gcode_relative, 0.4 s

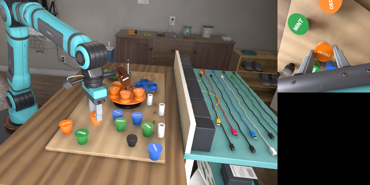R 668 -513 78, 0 0 -100, -58 82 0, 47. Camera 820 -1137 492, 0 89 -45, 100 2 4

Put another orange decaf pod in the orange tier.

G91 G1 X67.6 Y52.5 Z46.4 A0.1 B0.4 C6.8 S44.1
